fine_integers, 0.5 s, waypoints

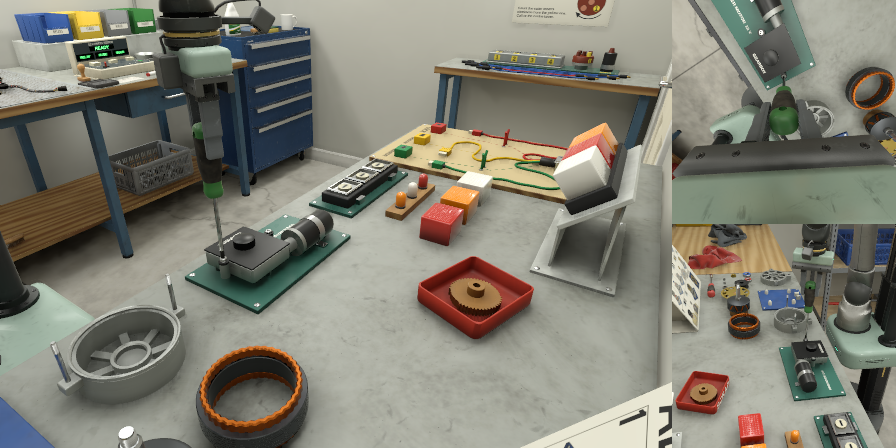R 333 319 226, 0 0 -100, 93 -36 0, 31. Base. Camera 784 -43 415, -50 72 -48, 82 57 0
33344,31894,22623,25855,17798,41,3100,0,0,0

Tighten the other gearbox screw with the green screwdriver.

33340,31913,23209,23958,20270,42,2166,2,17,0
